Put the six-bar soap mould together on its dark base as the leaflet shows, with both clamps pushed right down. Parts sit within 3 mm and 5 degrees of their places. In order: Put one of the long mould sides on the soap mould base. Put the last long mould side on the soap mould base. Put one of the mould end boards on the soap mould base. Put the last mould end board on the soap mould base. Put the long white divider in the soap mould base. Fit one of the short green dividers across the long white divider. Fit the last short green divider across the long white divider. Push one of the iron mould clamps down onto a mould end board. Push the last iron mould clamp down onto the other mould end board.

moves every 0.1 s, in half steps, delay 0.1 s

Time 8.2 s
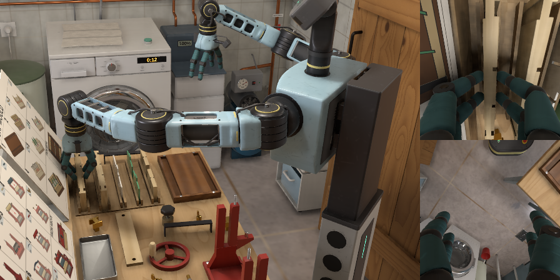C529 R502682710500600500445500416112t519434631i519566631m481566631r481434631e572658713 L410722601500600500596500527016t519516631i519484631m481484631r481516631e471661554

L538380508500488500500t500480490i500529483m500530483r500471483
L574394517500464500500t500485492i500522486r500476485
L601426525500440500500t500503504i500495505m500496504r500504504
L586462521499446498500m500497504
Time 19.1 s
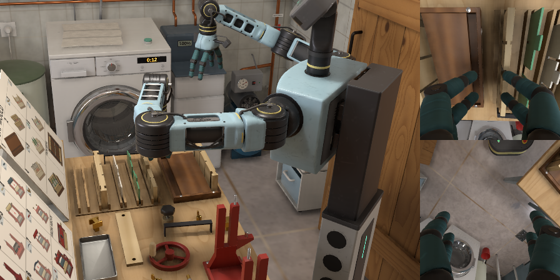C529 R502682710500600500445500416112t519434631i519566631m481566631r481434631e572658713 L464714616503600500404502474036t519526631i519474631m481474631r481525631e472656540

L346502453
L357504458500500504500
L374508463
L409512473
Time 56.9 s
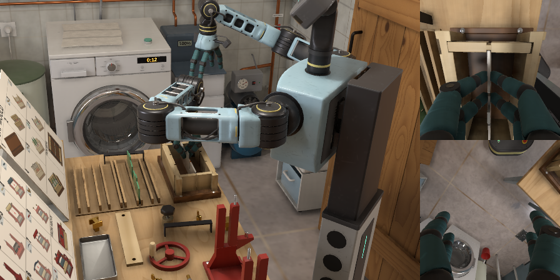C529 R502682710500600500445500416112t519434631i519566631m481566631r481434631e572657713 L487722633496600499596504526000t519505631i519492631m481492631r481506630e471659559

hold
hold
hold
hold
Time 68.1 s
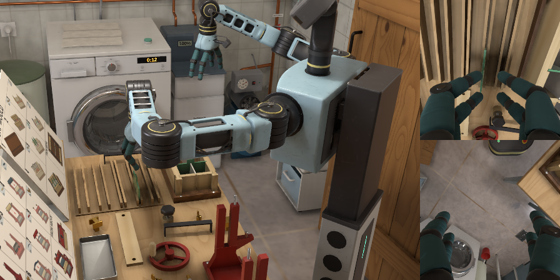C529 R502682710500600500445500416112t519434631i519566631m481566631r481434631e572658713 L455712598501600500594499534021t518518631i519481631m481482631r481518631e477654525

L492528492
L499514498
hold
hold
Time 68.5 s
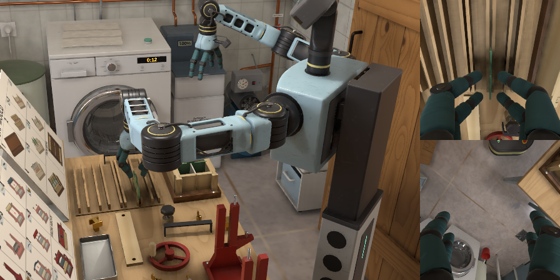C529 R502682710500600500445500416112t519434631i519566631m481566631r481434631e572657713 L452717597500600500596500527021t518518631i519481631m481482631r481518631e478656524

hold
L504514500t500495500i500505500m500505500r500495500
L504530500
L504542500t500495500i500505500m500505500
L502542499t500495500i500505500m500505500r500495500e496506510
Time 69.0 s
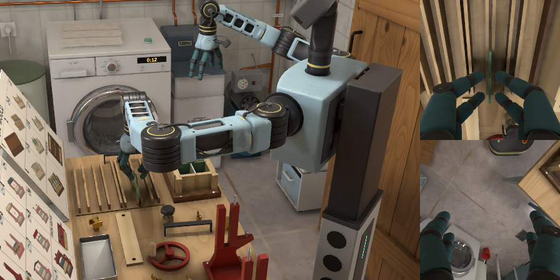C529 R502682710500600500445500416112t519434631i519566631m481566631r481434631e572657713 L453721597500600500596500527012t518514631i519485631m481486631r481514631e477657525

L502534499t500495500i500505500m500505500r500495500
L502524499t500495500i500505500m500505500
Lt500495500i500505500m500505500r500495500
Lt500495500i500505500m500505500r500495500
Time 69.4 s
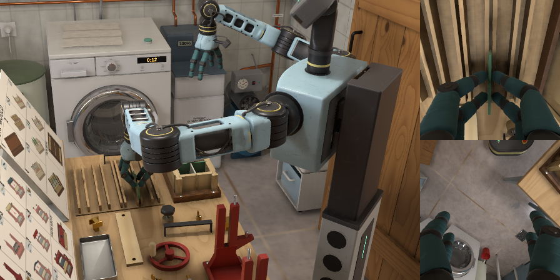C529 R502682710500600500445500416112t519434631i519566631m481566631r481434631e572657713 L453726597500600500596500527003t518509631i519490631m481490631r481510631e477658525

Lt501500500i500503500m500501500r500495500
L502502499t500495498i500507497m500507497r500494498
Lt500487493i500520489m500520489r500482490
L502498499t500479488i500530480m500530480r500472481
L503474501t500478487i500532478m500533478r500469478
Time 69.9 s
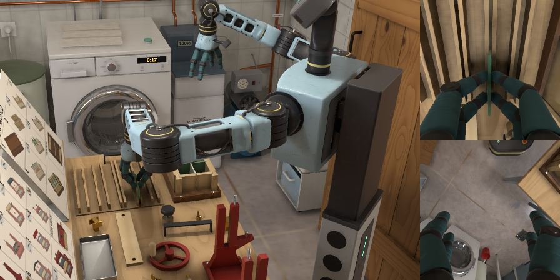C529 R502682710500600500445500416112t519434631i519566631m481566631r481434631e572657713 L453726597500600500596500527000t519507631i519492631m481492631r481507631e477658525

L505442502m500532478
L515402511498498501500
L530378525500488500500
L542388539498460501500
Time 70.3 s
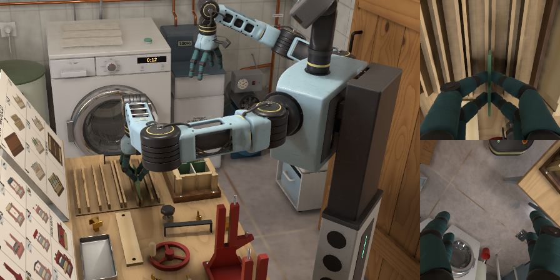C529 R502682710500600500445500416112t519434631i519566631m481566631r481434631e572657713 L453719597500600500596500527000t519506630i519492631m481493631r481506631e477656525

L550416548500428500500
L553448550497404499500e484474546
L553468550499396498500
L552480548500394500500
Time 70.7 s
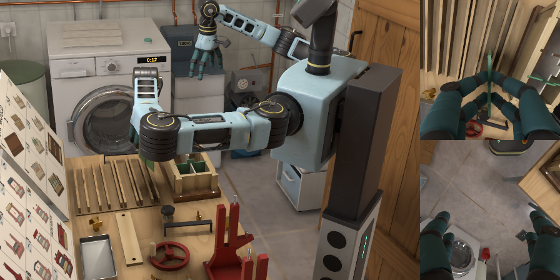C529 R502682710500600500445500416112t519434631i519566631m481566631r481434631e572657713 L462702606499600499577501564000t519506630i519492631m481493631r481506631e475650531

L552488548500392500500
L552494548500392500500
L555498549499392498500
L563502558499398498500
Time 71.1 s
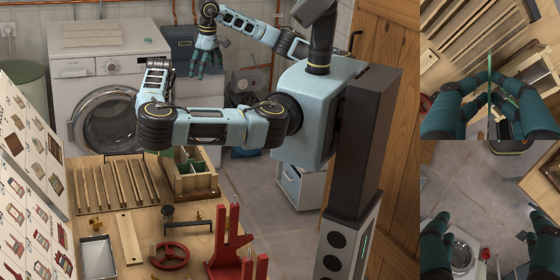C529 R502682710500600500445500416112t519434631i519566631m481566631r481434631e572657713 L469700613499600499531501595000t519506630i519492631m481493631r481506631e473649537

L574506569499410498500
L581516575500440500500e493496587
L577526570500468500500e497498581
L556532551
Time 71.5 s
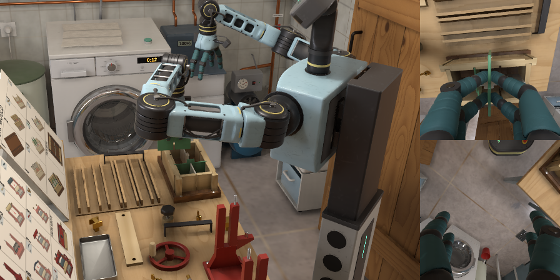C529 R502682710500600500445500416112t519434631i519566631m481566631r481434631e572657713 L482702626500600498476502597000t519506630i519492631m481493631r481506631e471648553

L533532527
L513522510
hold
hold
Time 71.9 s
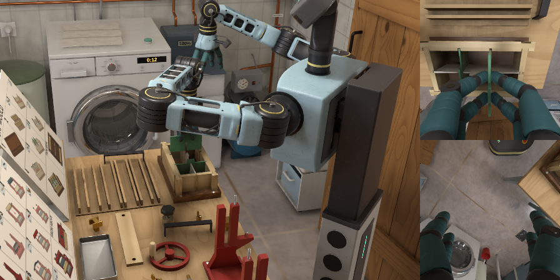C529 R502682710500600500445500416112t519434631i519566631m481566631r481434631e572657713 L488707631500600497473502596000t519506630i519492631m481493631r481506631e471649557

hold
hold
L501500497
L501504497500502500500
L501508497498502501500
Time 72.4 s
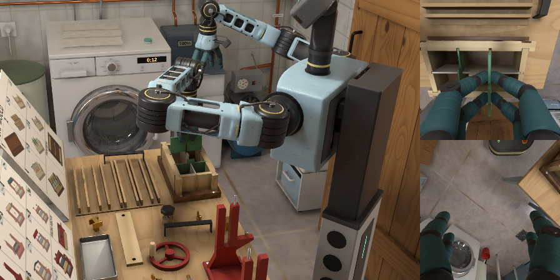C529 R502682710500600500445500416112t519434631i519566631m481566631r481434631e572657713 L488707631500600498474502596000t519506630i519492631m481493631r481506631e471649557

L501510497
L501512497
L502512499
L502514499
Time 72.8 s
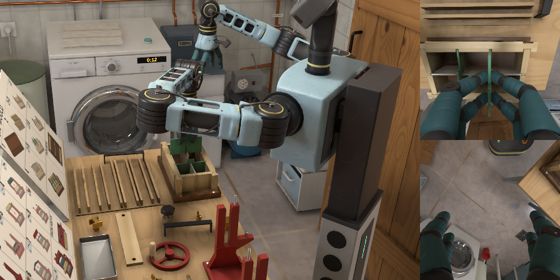C529 R502682710500600500445500416112t519434631i519566631m481566631r481434631e572657713 L487709631500600497474503597000t519506630i519492631m481493631r481506631e471650558

L502514499
L501514497
L501512497
L501512497
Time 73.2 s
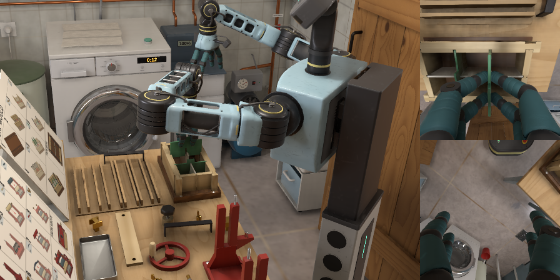C529 R502682710500600500445500416112t519434631i519566631m481566631r481434631e572657713 L488712631500600497474503597000t519506630i519492631m481493631r481506631e471651558

L502514499
L502514499
L502514499
L501512497
